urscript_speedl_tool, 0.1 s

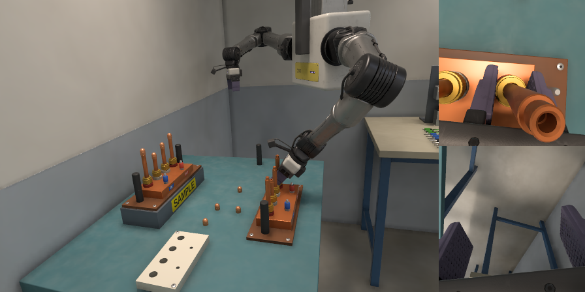R 61 196 1636, 0 100 0, -19 0 98, 94. L 172 445 985, -59 76 26, 40 0 92, 30. Base. Camera 519, -2 30 95, 100 8 0

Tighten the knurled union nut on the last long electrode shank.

speedl(in_tool([0.000, 0.000, 0.000, 0.00, 0.00, 0.00]), a=5) # right
rq_move(0) # right
speedl(in_tool([0.000, -0.001, 0.000, -0.05, 0.00, 0.07]), a=5) # left
rq_move(143) # left
set_base([0.000, 0.000, 0.00])
